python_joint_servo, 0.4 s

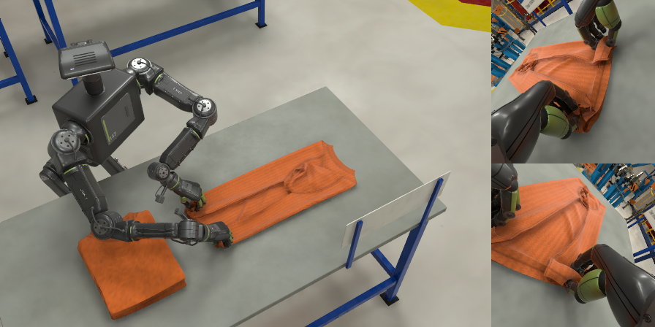R joints 57 25 -43 64 76 -72 -44, 605 -140 19, 2 4 -100, 42 90 5, 6, tips 15 40 121, 20 59 124, 4 62 124, -13 60 122, -28 62 110. L joints 83 -1 -101 95 -131 101 -58, 445 -61 18, 3 2 -100, -91 -42 -3, 1, tips 16 -43 120, 21 -58 124, 4 -61 124, -12 -59 122, -28 -62 109. Torso joints 353. Base. Camera 1233 -1000 1721, -33 55 -77, 87 50 -1
right.servo_j([1.000, 0.444, -0.752, 1.122, 1.331, -1.257, -0.775])
right.gripper.move(0.006)
right.move_thumb(0.015, 0.040, 0.121)
right.move_index(0.020, 0.059, 0.124)
right.move_middle(0.004, 0.062, 0.124)
right.move_ring(-0.013, 0.060, 0.122)
right.move_little(-0.028, 0.062, 0.110)
left.servo_j([1.444, -0.014, -1.769, 1.658, -2.288, 1.758, -1.015])
left.gripper.move(0.001)
left.move_thumb(0.016, -0.043, 0.120)
left.move_index(0.021, -0.058, 0.124)
left.move_middle(0.004, -0.061, 0.124)
left.move_ring(-0.012, -0.059, 0.122)
left.move_little(-0.028, -0.062, 0.109)
torso.move(0.353)
base.move(0.000, 0.000, 0.000)

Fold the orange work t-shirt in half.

right.servo_j([1.005, 0.434, -0.756, 1.108, 1.327, -1.254, -0.777])
right.gripper.move(0.000)
right.move_thumb(0.017, 0.052, 0.117)
right.move_index(0.021, 0.052, 0.122)
right.move_middle(0.004, 0.057, 0.123)
right.move_ring(-0.013, 0.057, 0.121)
right.move_little(-0.027, 0.059, 0.110)
left.servo_j([1.446, -0.010, -1.769, 1.653, -2.288, 1.750, -1.022])
left.gripper.move(0.000)
left.move_thumb(0.017, -0.053, 0.118)
left.move_index(0.020, -0.051, 0.122)
left.move_middle(0.004, -0.057, 0.123)
left.move_ring(-0.012, -0.057, 0.122)
left.move_little(-0.028, -0.059, 0.109)
